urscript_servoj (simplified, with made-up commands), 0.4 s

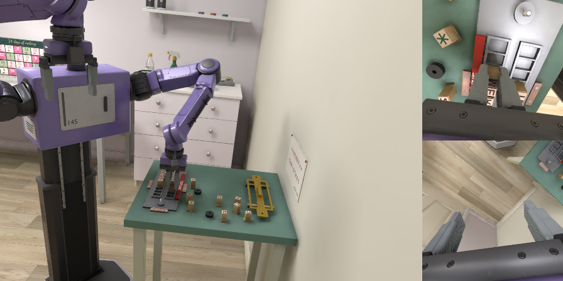R joints 158 38 59 100 98 125 -172, 392 -163 452, 0 0 -100, 0 100 0, 94. L joints 122 53 35 134 66 67 7, 352 210 45, 0 0 -100, -74 -67 0, 18. Torso joints 832. Base. Camera 1153 -476 666, -63 68 -38, 71 70 10
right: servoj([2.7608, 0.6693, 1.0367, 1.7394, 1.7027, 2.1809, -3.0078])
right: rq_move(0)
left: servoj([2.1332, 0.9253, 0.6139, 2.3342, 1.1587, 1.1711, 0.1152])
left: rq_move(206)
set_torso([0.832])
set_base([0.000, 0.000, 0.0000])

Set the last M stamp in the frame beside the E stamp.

right: servoj([2.7619, 0.6704, 1.0370, 1.7407, 1.7029, 2.1815, -3.0076])
left: servoj([2.1136, 0.9191, 0.6105, 2.3302, 1.1410, 1.1546, 0.1340])
left: rq_move(255)
set_base([0.000, 0.000, 0.0001])
